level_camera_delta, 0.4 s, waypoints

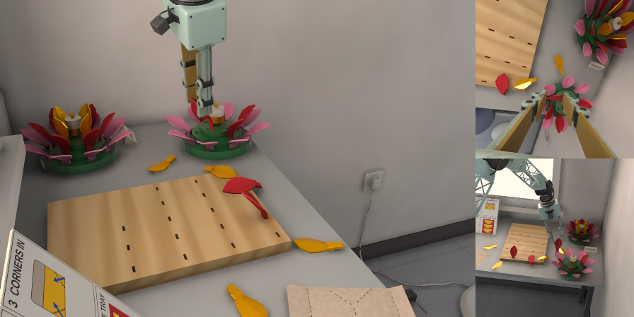R -86 330 922, -2 95 32, -48 -29 83, 45. Base. Camera 506, 0 46 89, 100 0 0

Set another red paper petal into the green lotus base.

R462503588502503502499 B500500500
